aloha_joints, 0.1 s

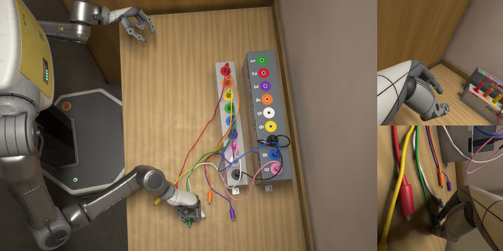R joints -11 35 -26 101 -32 -68 34, 441 -494 14, -6 -71 -70, 100 -8 1, 2, tips 16 37 135, 17 64 137, 7 47 80, -11 44 71. L joints -31 12 -28 132 -21 -35 91, 415 156 161, 54 -67 -51, -78 -63 0, 12, tips 15 -30 134, 17 -71 135, 7 -47 80, -11 -44 71. Torso joints 855. Base. Camera 443 -519 1460, 4 24 -97, 98 -18 -1
[-0.542, 0.211, -0.495, 2.305, -0.359, -0.612, 1.580, 0.12, 0.015, -0.030, 0.134, 0.017, -0.071, 0.135, 0.007, -0.047, 0.080, -0.011, -0.044, 0.071, -0.184, 0.607, -0.447, 1.763, -0.558, -1.190, 0.586, 0.02, 0.016, 0.037, 0.135, 0.017, 0.064, 0.137, 0.007, 0.047, 0.080, -0.011, 0.044, 0.071, 0.855, 0.000, 0.000, 0.000]

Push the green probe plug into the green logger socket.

[-0.542, 0.210, -0.495, 2.305, -0.360, -0.614, 1.580, 0.12, 0.015, -0.031, 0.134, 0.017, -0.071, 0.135, 0.007, -0.047, 0.079, -0.011, -0.044, 0.072, -0.184, 0.608, -0.446, 1.764, -0.552, -1.191, 0.584, 0.00, 0.021, 0.072, 0.118, 0.024, 0.028, 0.118, 0.007, 0.047, 0.077, -0.011, 0.044, 0.068, 0.855, 0.000, 0.000, 0.000]
